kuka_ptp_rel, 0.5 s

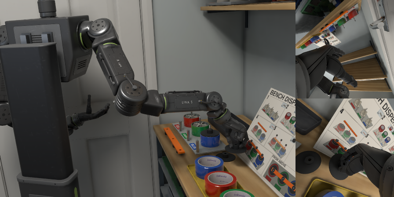R joints -47 26 58 90 34 -49 31, 89 -692 92, 0 1 -100, 28 -96 -1, 17, tips 11 23 104, 20 51 105, 4 54 105, -8 35 47, -18 35 43. L joints -21 10 -36 92 137 -60 57, 250 -72 204, 28 -39 88, -1 91 41, 81, tips 13 10 103, 18 -89 104, 3 -90 105, -11 -90 102, -24 -88 86. Torso joints 920. Base. Camera -1088 -735 607, 92 29 -27, 28 -96 -7

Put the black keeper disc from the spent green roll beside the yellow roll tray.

R: PTP_REL {A1 5.07, A2 0.05, A3 -4.05, A4 -9.63, A5 -1.69, A6 7.22, A7 -2.17}
R: GRIP(1.8)
R: SET_thumb({thumb_x 1.3, thumb_y 0.1, thumb_z -0.1})
R: SET_middle({middle_x 1.0, middle_y -0.9, middle_z -0.8})
R: SET_ring({ring_x -0.9, ring_y 1.8, ring_z -0.6})
